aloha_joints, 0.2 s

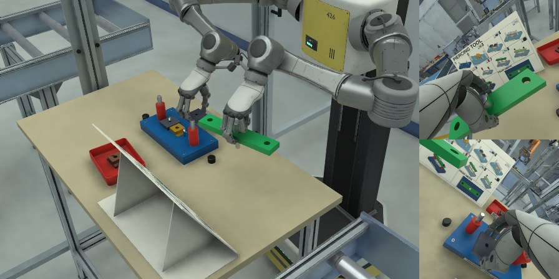R joints 83 50 -88 126 45 -76 97, 602 -57 103, -1 0 -100, 99 11 -1, 48, tips 13 18 134, 26 82 135, 7 82 135, -11 46 61. L joints 72 65 -63 128 56 -97 96, 622 226 197, 0 1 -100, -94 -35 0, 41, tips 14 -21 134, 26 -78 135, 7 -79 135, -11 -47 60. Torso joints 741. Base. Camera 1211 1150 986, -38 -71 -59, -86 51 -5
[1.262, 1.131, -1.092, 2.241, 0.973, -1.687, 1.674, 0.40, 0.014, -0.021, 0.134, 0.026, -0.078, 0.135, 0.007, -0.079, 0.135, -0.011, -0.047, 0.060, 1.453, 0.869, -1.544, 2.201, 0.783, -1.328, 1.696, 0.47, 0.013, 0.018, 0.134, 0.026, 0.082, 0.135, 0.007, 0.082, 0.135, -0.011, 0.046, 0.061, 0.741, 0.000, 0.000, 0.000]

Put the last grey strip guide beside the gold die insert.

[1.253, 1.129, -1.096, 2.245, 0.962, -1.684, 1.679, 0.26, 0.021, -0.065, 0.118, 0.023, -0.056, 0.128, 0.005, -0.057, 0.127, -0.011, -0.046, 0.060, 1.436, 0.834, -1.542, 2.067, 0.781, -1.261, 1.625, 0.33, 0.014, 0.045, 0.128, 0.025, 0.068, 0.132, 0.006, 0.068, 0.131, -0.011, 0.046, 0.060, 0.748, 0.000, 0.000, 0.000]
